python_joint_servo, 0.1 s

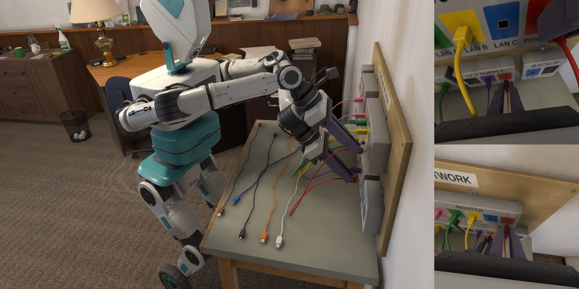R joints 114 13 -103 61 -85 58 -150, 712 -27 282, 63 24 -74, 36 -93 0, 14. L joints 105 -2 -115 61 -107 72 -90, 688 35 134, 63 23 -74, 35 -94 0, 14. Torso joints 289. Base. Camera 921 -790 769, -58 63 -52, 78 62 -11
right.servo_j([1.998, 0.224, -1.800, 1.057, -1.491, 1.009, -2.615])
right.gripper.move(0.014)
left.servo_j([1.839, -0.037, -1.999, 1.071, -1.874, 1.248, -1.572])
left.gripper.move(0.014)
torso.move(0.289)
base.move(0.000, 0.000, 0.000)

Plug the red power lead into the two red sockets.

right.servo_j([1.989, 0.207, -1.795, 1.021, -1.486, 1.010, -2.636])
right.gripper.move(0.000)
left.servo_j([1.834, -0.039, -1.999, 1.050, -1.872, 1.241, -1.588])
left.gripper.move(0.000)
